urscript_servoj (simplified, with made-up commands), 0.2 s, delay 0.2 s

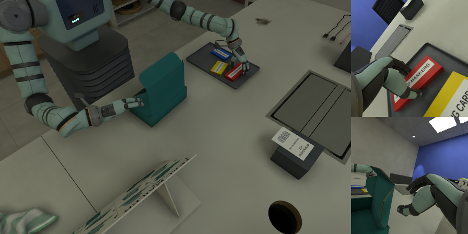R joints 30 23 8 97 112 -81 3, 534 -153 933, 1 79 -61, 72 42 56, 43, tips 12 11 104, 18 67 105, 4 67 105. L joints 41 41 -9 66 62 -70 17, 635 390 768, -1 0 -100, -100 9 1, 45, tips 13 -8 105, 18 -66 106, 3 -66 105. Torso joints 207. Base. Camera 953 -413 1470, -41 45 -79, 76 65 -3
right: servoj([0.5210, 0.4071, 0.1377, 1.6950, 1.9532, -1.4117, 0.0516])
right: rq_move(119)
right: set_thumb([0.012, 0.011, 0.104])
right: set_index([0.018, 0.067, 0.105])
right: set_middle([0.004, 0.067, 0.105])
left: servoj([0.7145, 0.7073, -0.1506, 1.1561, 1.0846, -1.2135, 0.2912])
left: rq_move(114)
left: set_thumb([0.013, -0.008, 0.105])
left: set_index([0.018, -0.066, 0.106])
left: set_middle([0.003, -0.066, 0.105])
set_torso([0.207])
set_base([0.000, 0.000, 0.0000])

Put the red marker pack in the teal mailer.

right: rq_move(118)
right: set_thumb([0.013, 0.011, 0.104])
right: set_middle([0.003, 0.068, 0.105])
left: servoj([0.7208, 0.7226, -0.1448, 1.1891, 1.1022, -1.2576, 0.3228])
left: rq_move(161)
left: set_thumb([0.013, -0.021, 0.104])
left: set_index([0.018, -0.057, 0.104])
left: set_middle([0.003, -0.061, 0.104])
set_base([0.000, 0.000, 0.0001])
